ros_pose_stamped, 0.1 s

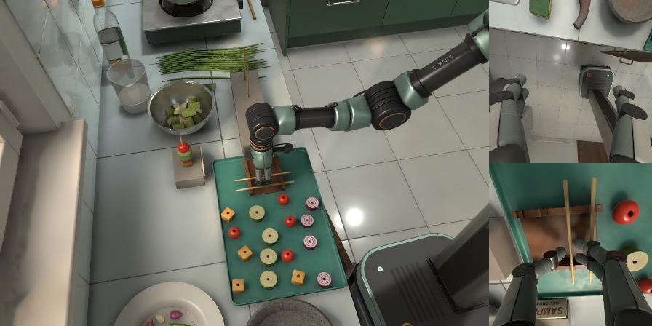R 594 -302 39, 0 0 -100, 11 99 0, 13, tips 0 -16 146, 12 14 147, -12 14 147. L 411 362 278, 0 0 -100, 0 -100 0, 126, tips 0 75 145, 12 -74 147, -12 -74 147. Base. Camera 768 300 1014, -12 -55 -82, -97 25 -3
right_pose: {position: {x: 0.5937, y: -0.3018, z: 0.0395}, orientation: {x: -0.054, y: -0.999, z: 0.002, w: 0.000}}
right_gripper: {position: 0.0128}
right_thumb: {thumb_x: 0.0000, thumb_y: -0.0156, thumb_z: 0.1455}
right_index: {index_x: 0.0115, index_y: 0.0144, index_z: 0.1469}
right_middle: {middle_x: -0.0115, middle_y: 0.0143, middle_z: 0.1467}
left_pose: {position: {x: 0.4114, y: 0.3621, z: 0.2777}, orientation: {x: 1.000, y: 0.000, z: -0.001, w: 0.000}}
left_gripper: {position: 0.1261}
left_thumb: {thumb_x: 0.0000, thumb_y: 0.0751, thumb_z: 0.1454}
left_index: {index_x: 0.0115, index_y: -0.0741, index_z: 0.1465}
left_middle: {middle_x: -0.0115, middle_y: -0.0741, middle_z: 0.1465}
base: {forward: 0.0000, left: 0.0000, turn_left: 0.000}

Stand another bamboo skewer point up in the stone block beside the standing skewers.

right_pose: {position: {x: 0.5933, y: -0.3015, z: 0.0337}, orientation: {x: -0.054, y: -0.999, z: 0.002, w: 0.000}}
right_gripper: {position: 0.0130}
right_thumb: {thumb_x: 0.0000, thumb_y: -0.0150, thumb_z: 0.1454}
right_index: {index_x: 0.0115, index_y: 0.0140, index_z: 0.1470}
right_middle: {middle_x: -0.0115, middle_y: 0.0139, middle_z: 0.1467}
left_pose: {position: {x: 0.4113, y: 0.3623, z: 0.2777}, orientation: {x: 1.000, y: 0.000, z: -0.001, w: -0.001}}
base: {forward: -0.0001, left: -0.0001, turn_left: 0.000}
